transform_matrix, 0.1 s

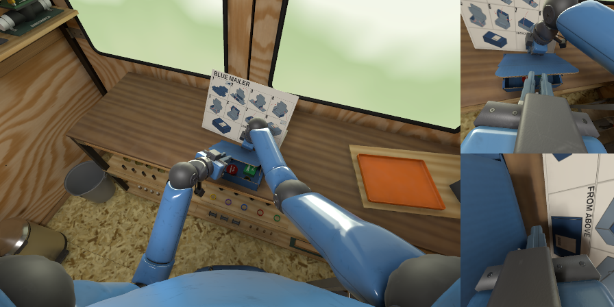R 685 -79 55, 29 10 -95, 89 -40 23, 0. L 505 17 232, 64 -48 -60, -60 -80 0, 13. Base. Head 0 56. Camera 101 0 860, 56 0 -83, 0 -100 0
right matrix: 0.359 0.886 0.292 0.685 0.910 -0.402 0.099 -0.079 0.205 0.231 -0.951 0.055; gripper: 0.000
left matrix: 0.485 -0.596 0.640 0.505 -0.357 -0.803 -0.478 0.017 0.798 0.003 -0.602 0.232; gripper: 0.013
base: 0.000 0.000 0.000
head: 0.000 0.977

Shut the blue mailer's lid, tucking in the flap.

right matrix: 0.359 0.884 0.300 0.685 0.910 -0.403 0.099 -0.079 0.208 0.237 -0.949 0.055
left matrix: 0.483 -0.597 0.640 0.508 -0.357 -0.802 -0.479 0.016 0.799 0.003 -0.601 0.229; gripper: 0.000
